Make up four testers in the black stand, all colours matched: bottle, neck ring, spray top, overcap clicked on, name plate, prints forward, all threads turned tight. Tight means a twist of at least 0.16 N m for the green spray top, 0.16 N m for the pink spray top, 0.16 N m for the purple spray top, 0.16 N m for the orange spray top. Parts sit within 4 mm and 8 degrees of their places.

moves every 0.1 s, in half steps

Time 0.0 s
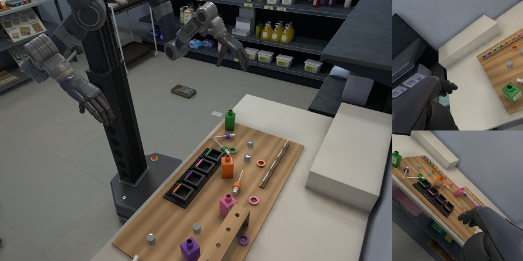C539 R414628435500600500592500461096t515488623i521606624m504606625r487607622l472604602e346614494 L529639532500600500408500539096t515512623i521394624m504394625r487393622l472396602e466639585

R499498504 L499498504
B501497499
B504489496
R499500499 L499500499 B508478492
B512468488
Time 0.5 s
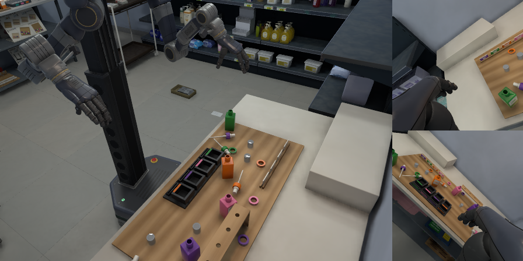C539 R412627430500600500591500459096t515488623i521606624m504606625r487607622l472604602e345614490 L529639524500600499409500540096t515512623i521394624m504394625r487393622l472396602e466639579

B516459485
B519452483
B520447481
B520444479
B521443479
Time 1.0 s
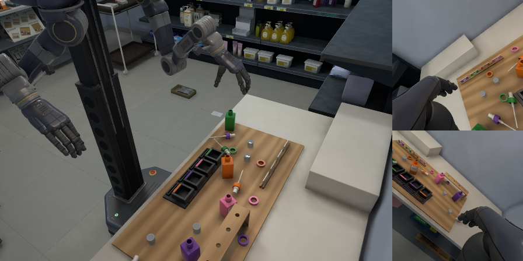C539 R401628398500600500588500453096t515488623i521606624m504606625r487607622l472604602e338614465 L524639483500600500412500547096t515512623i521394624m504394625r487393622l472396602e466639546

B521444479
B519448480
B517453483
B515460486
B512469488
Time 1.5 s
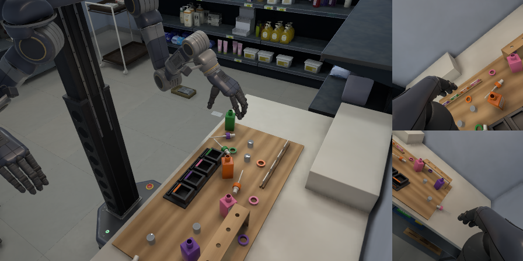C539 R388628370500600501585500447096t515488623i521606624m504606625r487607622l472604602e330614441 L516639448500600501415500553096t515512623i521394624m504394625r487393622l472396602e463639513

B508479492
B504489496
hold
hold
hold
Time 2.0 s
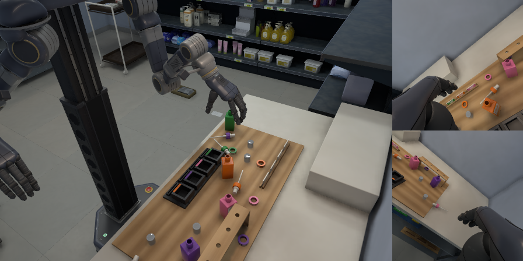C539 R386628368500600500584500446096t515488623i521606624m504606625r487607622l472604602e328614437 L515639443500600500416500554096t515512623i521394624m504394625r487393622l472396602e462639506

hold
hold
hold
hold
hold
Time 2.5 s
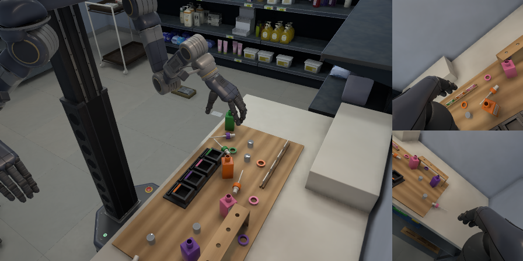C539 R386628367500600501584500446096t515488623i521606624m504606625r487607622l472604602e328614436 L515639442500600500416500554096t515512623i521394624m504394625r487393622l472396602e462639506

hold
R500504503 L500504503
R499518501e500518500 L499518501e500518500
R499534501e500536500 L499536501e500536500
R500546503e501546501 L500546503e499544501
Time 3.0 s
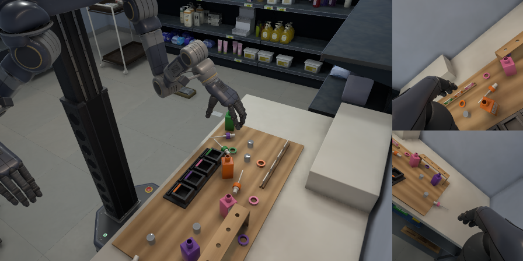C539 R386634367500600500584500446096t515488623i521606624m504606625r487607622l472604602e328618436 L515645442500600500416500554096t515512623i521394624m504394625r487393622l472396602e462643506

R500548503e504546504 L500548503e496544504
R499542504e501542501 L499542504e497542503
R500534506e499538499 L499534504e501540499
R499524504e493532493 L500524503e507536493
hold
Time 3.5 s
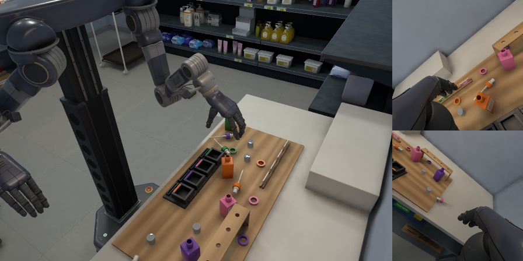C539 R386644367500600500584500446096t515488623i521606624m504606625r487607622l472604602e328629436 L515655443500600500416500554096t515512623i521394624m504394625r487393622l472396602e462655506

hold
R500498503
hold
hold
hold
R499502504
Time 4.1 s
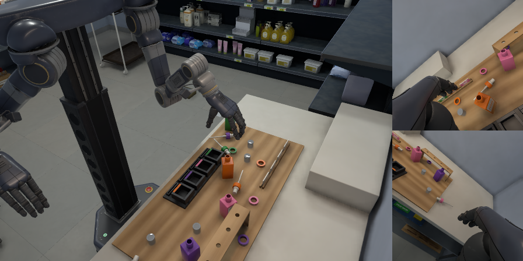C539 R386644367500600500584500446096t515488623i521606624m504606625r487607622l472604602e328630436 L515655443500600500416500554096t515512623i521394624m504394625r487393622l472396602e462655506

R501506507503500497500
R506510511504500496500
R507516516506500494500
R511520520509500492500
R515524524511498492500e510510518
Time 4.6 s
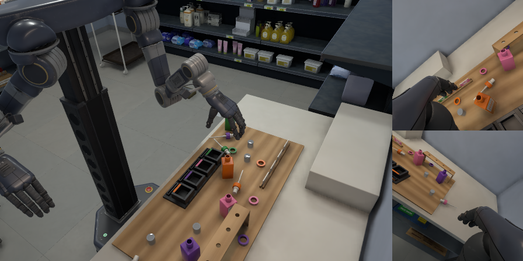C539 R388647370505600506584499446096t515488623i521606624m504606625r487607622l472604602e330632439 L515655443500600500416500554096t515512623i521394624m504394625r487393622l472396602e462655506

R520528528511498489500e513510521
R522530531514498486500
R528530534514498483500
R537530537516498482500
R544530538516498479500
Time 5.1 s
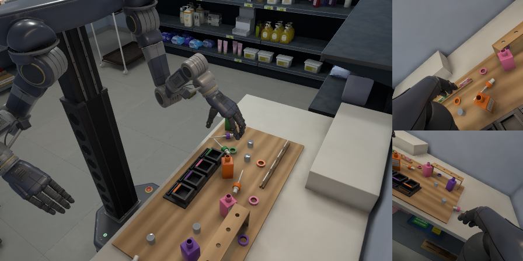C539 R396656379518596519585495447096t515488623i521606624m504606625r487607622l472604602e336638446 L515655443500600500416500554096t515512623i521394624m504394625r487393622l472396602e462655506

R551528540514496477500
R559522540514494475500
R566516539514494472500e545526523
R572508536512494469500e552528522
R578498533510492468500e555530519
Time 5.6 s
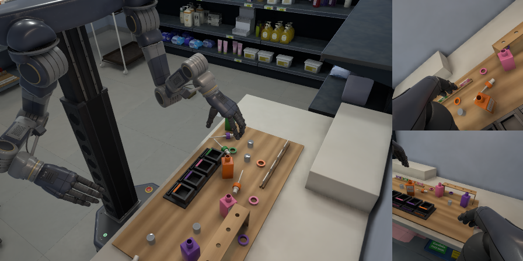C539 R414661390539585534585481450096t515488623i521606624m504606625r487607622l472604602e348645454 L515655443500600500416500554096t515512623i521394624m504394625r487393622l472396602e462655506

R582490529507492468500e558530513
R586480525504492465500e561528508
R588470520502490465500e562528500
R586460516499488465500e564528493
R586452511496488465500e565526486
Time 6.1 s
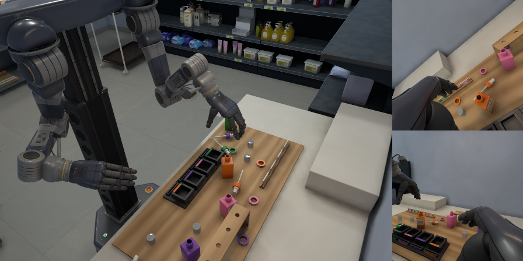C539 R436656397559569542580458456096t515488623i521606624m504606625r487607622l472604602e365653455 L515655443500600500416500554096t515512623i521394624m504394625r487393622l472396602e462655506

R583444508492488466500e564522479
R579436503489488466500e561520471
R571432501485486467500e557518461
R564428499482486470500e551514452
R558428499479486473500e546510447
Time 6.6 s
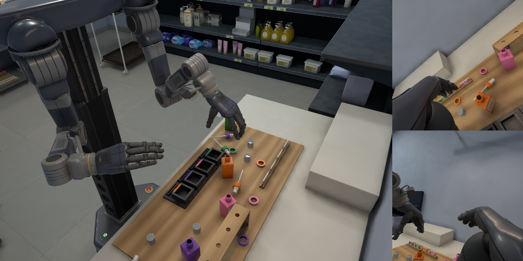C539 R461636398574551545565429473096t515488623i521606624m504606625r487607622l472604602e381658446 L515655443500600500416500554096t515512623i521394624m504394625r487393622l472396602e462655506

R551430500476486476500
R544434502475486480500
R537442503473484484500e525500431
R531450503472484488500e512496427
R524458502470486493500e503492424
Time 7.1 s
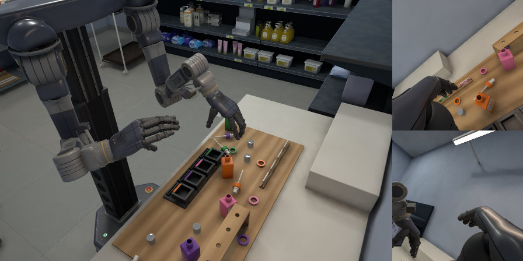C539 R473619398576548544553415501096t515488623i521606624m504606625r487607622l472604602e390659428 L515655443500600500416500554096t515512623i521394624m504394625r487393622l472396602e462655506

R520470506470486496500e496490428
R516482504472488500500e489486429
R510492504473488504500e482482431
R504504501474488508500e475478435
R499514499476490510500e469476438
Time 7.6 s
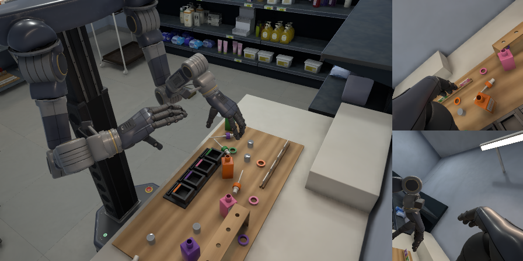C539 R476616398570559540552419528096t515488623i521606624m504606625r487607622l472604602e387654409 L515655443500600500416500554096t515512623i521394624m504394625r487393622l472396602e462655506

R496522496477490514500e464474443
R492532494479492515500e462470447
R484538493481492518500e458470454
R480542491484494518500e456468459
R477544489486496520500e456466464
